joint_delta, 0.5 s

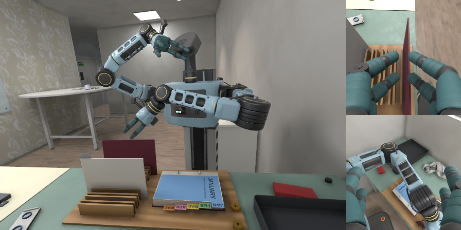R joints 121 39 -43 121 -69 80 -52, 257 1 523, 42 76 -49, 89 -44 9, 112, tips 19 -66 131, 19 66 131, -19 66 131, -19 -66 131. L joints 86 19 -78 115 -110 59 -62, 393 -154 212, 24 -69 -68, -95 -33 0, 12, tips 18 14 131, 19 -14 131, -19 -14 131, -19 14 131. Torso joints 627. Base. Camera 896 298 438, -87 -43 -24, -43 90 -6

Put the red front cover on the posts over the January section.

L497477472506444502530500t500500500i500500500m500500500r500500500 B500500500
